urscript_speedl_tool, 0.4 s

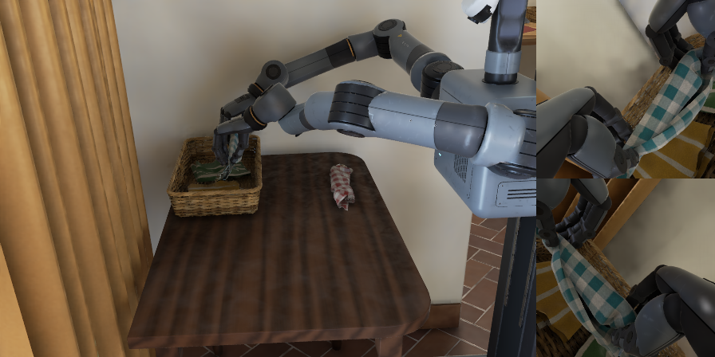R -123 514 1476, -20 98 -1, -92 -19 -35, 4, tips 17 32 123, 24 58 125, 6 47 123, -13 48 121. L -126 513 1330, -21 97 7, 91 22 -35, 1, tips 17 -34 123, 24 -53 124, 6 -49 125, -13 -48 121. Base. Camera 648, -2 40 92, 100 4 0

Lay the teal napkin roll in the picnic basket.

speedl(in_tool([-0.012, 0.037, 0.077, -0.08, -0.02, -0.02]), a=5) # right
rq_move(255) # right
set_thumb([0.000, 0.000, 0.000]) # right
set_index([0.000, 0.000, 0.000]) # right
set_middle([0.000, 0.000, 0.000]) # right
set_ring([0.000, 0.000, 0.000]) # right
speedl(in_tool([-0.020, -0.033, 0.077, 0.10, -0.04, -0.01]), a=5) # left
rq_move(255) # left
set_thumb([0.000, 0.000, 0.000]) # left
set_index([0.000, 0.000, 0.000]) # left
set_middle([0.000, 0.000, 0.000]) # left
set_ring([0.000, 0.000, 0.000]) # left
set_base([0.000, 0.000, 0.000])
